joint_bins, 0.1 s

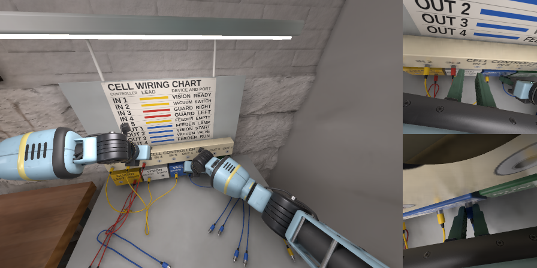R joints 60 1 -61 61 39 -61 45, 574 61 62, 40 34 -85, 17 -94 -30, 13. L joints 103 54 -103 121 48 -69 79, 504 233 255, 67 0 -75, 1 -100 1, 21. Torso joints 519. Base. Head 0 34. Camera 95 -1 642, 83 0 -56, 0 -100 0

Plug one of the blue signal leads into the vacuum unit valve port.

128 128 128 128 128 128 128 1 128 128 128 128 128 128 128 49 128 128 128 128 128 128
